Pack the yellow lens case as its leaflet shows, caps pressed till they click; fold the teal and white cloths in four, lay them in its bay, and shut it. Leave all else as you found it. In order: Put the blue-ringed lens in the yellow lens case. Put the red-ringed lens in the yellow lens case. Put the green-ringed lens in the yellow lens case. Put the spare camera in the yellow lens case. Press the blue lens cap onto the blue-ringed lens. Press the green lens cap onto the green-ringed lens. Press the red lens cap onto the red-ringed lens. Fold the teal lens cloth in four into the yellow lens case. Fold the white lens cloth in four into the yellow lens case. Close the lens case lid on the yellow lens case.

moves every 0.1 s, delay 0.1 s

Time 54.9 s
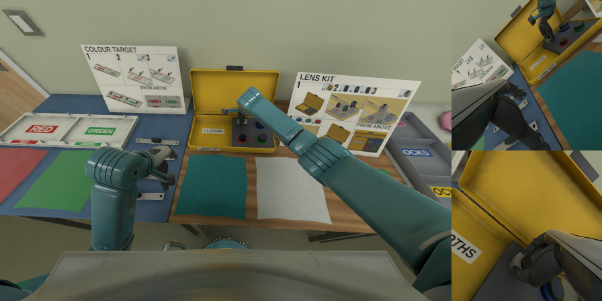C555 R517625379500600500511500599024t515529624i522567625m504569625e558575294 L453610307500600496500496400096t515512623i521394624m504394625e429610238 E500555

hold
hold
Rt502513497i499491498m500496499
Rt501500500i500499500m500499500
Rt500499500i500501500m500501500
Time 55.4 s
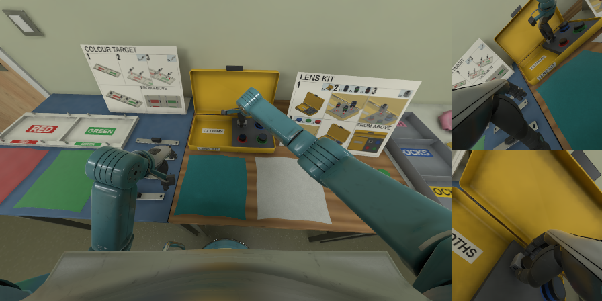C555 R517625379500600500511500599026t515528624i522568625m504569625e557575294 L453610307500600496500496400096t515512623i521394624m504394625e429610238 E500555

Rt500499500i500501500m500501500
Rt500499500i500502500m500502500
Rt500498500i500502500m500502500
Rt500493500i500505500m500505500
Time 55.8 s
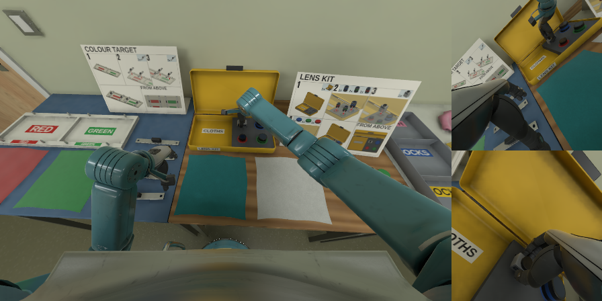C555 R517625379500600500511500599030t515526624i522571625m504572625e557575294 L453610307500600496500496400096t515512623i521394624m504394625e429610238 E500555

hold
Ri499502500m500502500
Rm500499500
R501498500t500494500i500505500m500504500
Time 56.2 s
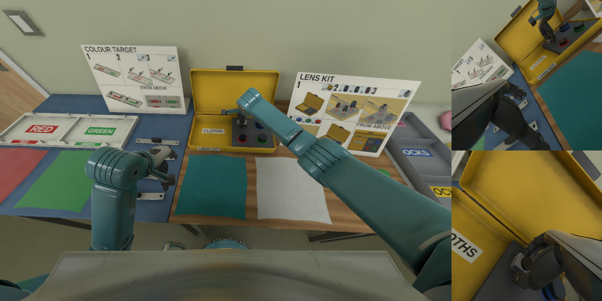C555 R517625379500600500511500599040t515520624i521574625m504575625e557575294 L453610307500600496500496400096t515512623i521394624m504394625e429610238 E500555

R501494500t500489500i500510500m500510500
R500485500t500487500i500513500m500513500
R500474500e508491505
R508470493m500504500
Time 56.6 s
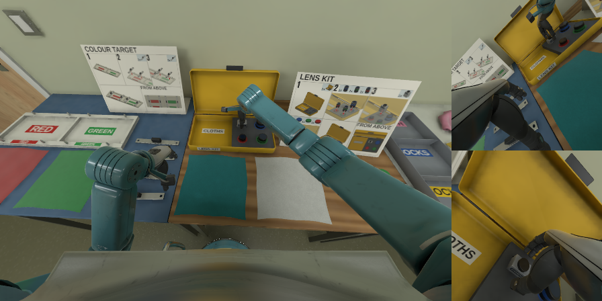C555 R517619379500600500511500599065t515507624i521587626m504587625e559574296 L453610307500600496500496400096t515512623i521394624m504394625e429610238 E500555

R521474482500499500500
R532485471500498500500
R538495466499498500500
R540503465499498500500
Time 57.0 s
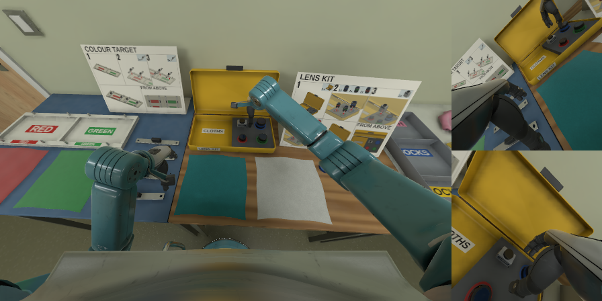C555 R529612368500600501509499600068t515506624i521588626m504588625e576578290 L453610307500600496500496400096t515512623i521394624m504394625e429610238 E500555

R540506465
R540507465
R541506465e544502469
R541506466
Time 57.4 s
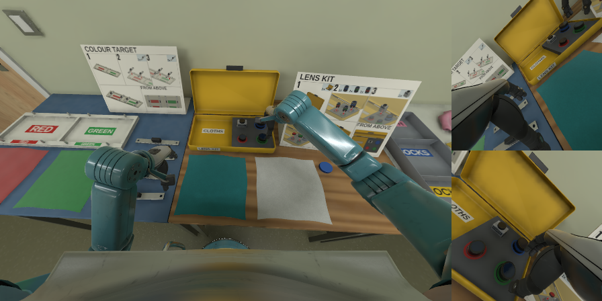C555 R546614354500600501508499600068t515506624i521588626m504588625e595582278 L453610307500600496500496400096t515512623i521394624m504394625e429610238 E500555

R542506467
R543506469
R544506471499501500500
R545506473
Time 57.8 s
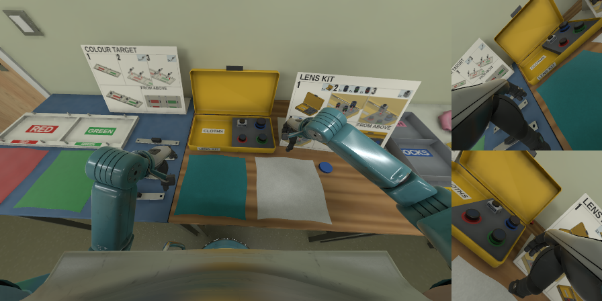C555 R564616340500600501508499600068t515506624i521588626m504588625e612579262 L453610307500600496500496400096t515512623i521394624m504394625e429610238 E500555

R547507476
R548507478
R548507480
R548508481e526459471
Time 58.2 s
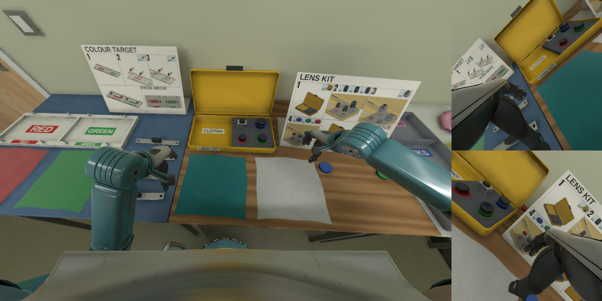C555 R582619332500600500508500600068t515506624i521588626m504588625e623571250 L453610307500600496500496400096t515512623i521394624m504394625e429610238 E500555

R547510482e521457476
R539515485e513468483
R525520491e505487491
R513520495
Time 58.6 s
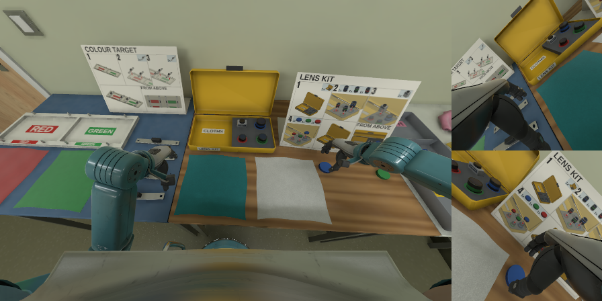C555 R600625325500600500508500600068t515506624i521588626m504588625e632554239 L453610307500600496500496400096t515512623i521394624m504394625e429610238 E500555

R505515498
R501508500
hold
R500501500
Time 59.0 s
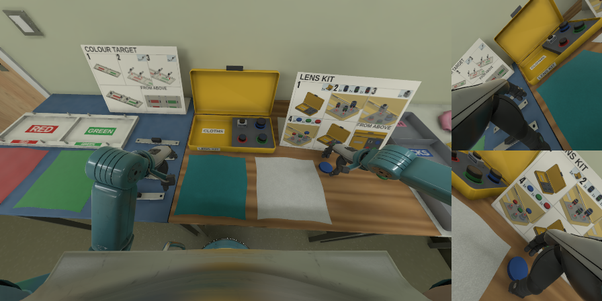C555 R601630324500600500509500600068t515506624i521588626m504588625e631556239 L453610307500600496500496400096t515512623i521394624m504394625e429610238 E500555

hold
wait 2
R500505500
R500509500t500505500i500498500m500497500
R500511500i500496500m500495500
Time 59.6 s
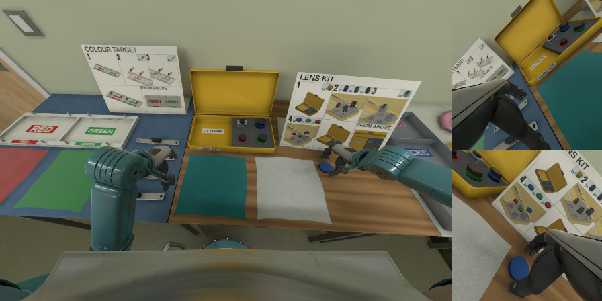C555 R602632324500600500509500600066t515507624i521588626m504588625e631557239 L453610307500600496500496400096t515512623i521394624m504394625e429610238 E500555

R500511500i500496500
R500507500t500507500i500497500m500498500
Rt500501500
Rt500499500
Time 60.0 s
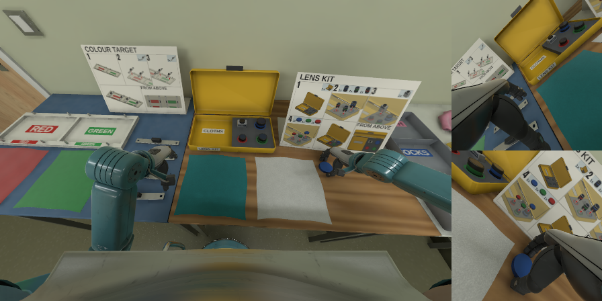C555 R602634324500600500509500600057t515512624i521584625m504583625e630559239 L453610307500600496500496400096t515512623i521394624m504394625e429610238 E500555

Rt500502500i500497500m500497500
Rt500508500i500492500m500492500
Rt500510500i500488500m500488500
Rt500504500i500497500m500499500
Rt501514498i500493499m500498499
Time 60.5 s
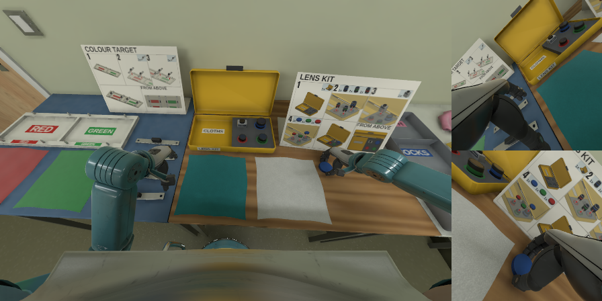C555 R601634324500600500509500600045t515517624i521577626m504577625e630559239 L453610307500600496500496400096t515512623i521394624m504394625e429610238 E500555

Rt502525494i500488497m500494498
Rt502527493i499485497m500491498
Rt502527493i499481496m500488497
Rm501487497
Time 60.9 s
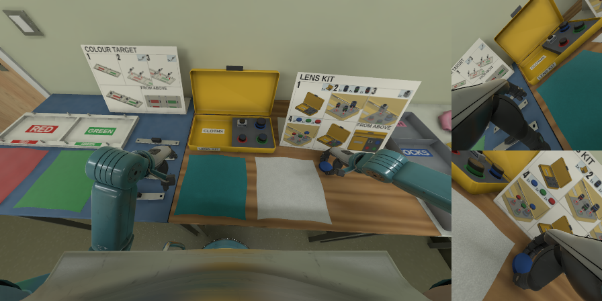C555 R601634324500600500509500600042t515520624i521577625m504578625e630559239 L453610307500600496500496400096t515512623i521394624m504394625e429610238 E500555

hold
R500501500t502527492m501488497
R500500500
R500496500
R500489500
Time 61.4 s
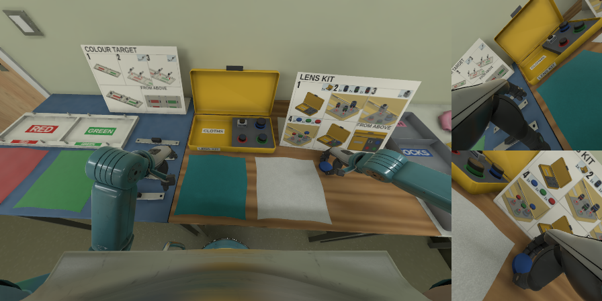C555 R601634324500600500509500600042t515520624i521576625m504577625e630559239 L453610307500600496500496400096t515512623i521394624m504394625e429610238 E500555

R500476501
R497466502
R484464508
R469468516
